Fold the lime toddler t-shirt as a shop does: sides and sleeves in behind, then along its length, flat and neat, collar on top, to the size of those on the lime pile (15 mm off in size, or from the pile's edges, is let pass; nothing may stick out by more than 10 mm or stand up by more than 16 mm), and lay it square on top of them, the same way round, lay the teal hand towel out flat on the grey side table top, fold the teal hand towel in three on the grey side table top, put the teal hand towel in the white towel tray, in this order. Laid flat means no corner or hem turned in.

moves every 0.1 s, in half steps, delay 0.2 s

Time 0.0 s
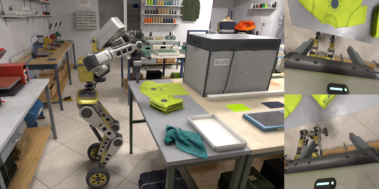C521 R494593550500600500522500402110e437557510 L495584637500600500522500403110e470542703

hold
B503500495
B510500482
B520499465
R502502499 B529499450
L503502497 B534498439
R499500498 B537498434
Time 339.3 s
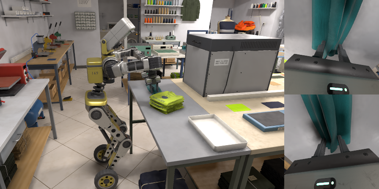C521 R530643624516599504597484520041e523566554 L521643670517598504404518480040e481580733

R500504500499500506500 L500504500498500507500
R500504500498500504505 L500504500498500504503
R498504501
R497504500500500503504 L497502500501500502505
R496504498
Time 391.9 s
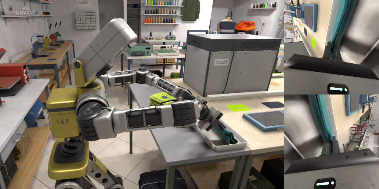C521 R607628464577562517560421514007e536570393 L599628499577562517440579487008e503582535

R485520497496498514500e500502500 L485522497496500514500
R487520497496500514500e501506502 L487522497497500515500
R489522499496500514500e501508504 L490524498497500515500
R492522499499500514500e501506504 L493522498496500514500
R494520499497500513500 L494520499497500513500
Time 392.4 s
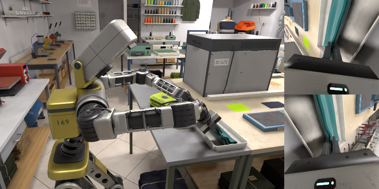C521 R602635463568572515570430516007e536572393 L595635498568572515430570484008e503583535

R496520498497500513500 L496518498497500513500
R497520500497500513500 L496520498497500513500
R499518498497500513500 L497518500497500513500
R500510500 L500512500
hold
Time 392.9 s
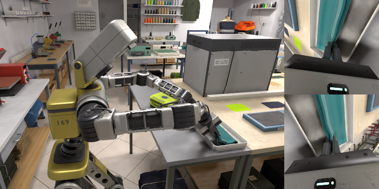C521 R601640463560579514577438517007e536573394 L594640498560579513423562483008e504584534

R498502501 L500500500
hold
hold
hold
R506502501 L507500502
R514504501500500500500 L514502504
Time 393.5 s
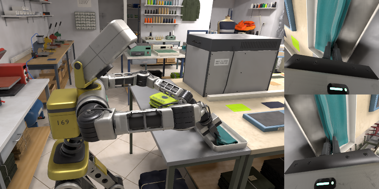C521 R601640463559580513578440518007e536574395 L594641498559580513422560483007e504585533

R515504503 L514502504502500499500
R513504503499500498500 L511500504
R508502501 L510500502
R507500499502500499515 L507500502499500498515
R507498499 L506498501
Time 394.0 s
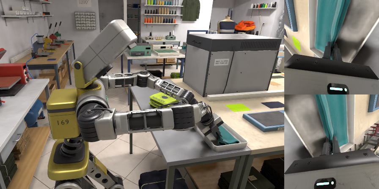C521 R604641463560579513577439518007e536575397 L596641499560579514423561483007e505586531

R506496501500500500515 L503494500500500500523
R501494502500500503500 L502494499500500503500
R500494500498500507507 L500494500499500506507
R496496498498500510500 L496496498498500510500
R492498499497500513507 L492496499497500513507
